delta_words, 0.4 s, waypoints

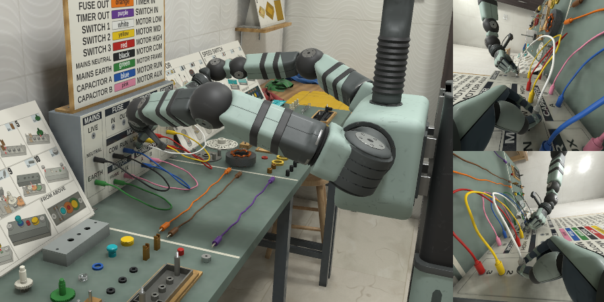R -145 422 1577, -57 82 -1, -35 -25 -90, 0, tips 13 31 104, 13 50 106, 6 38 53, -8 36 47. L -223 455 1398, -42 82 38, -34 25 -91, 0, tips 16 -30 104, 14 -48 104, 5 -38 53, -8 -36 47. Base. Camera 566, 1 32 95, 100 -3 0

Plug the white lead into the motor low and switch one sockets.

R left 3 away 3 tipaway 0 open 1t504530484i507469483m500500500r500500500 L left 13 down 1 ccw 1 close 1t501472485i506527485m500500500r500500500 B500500500
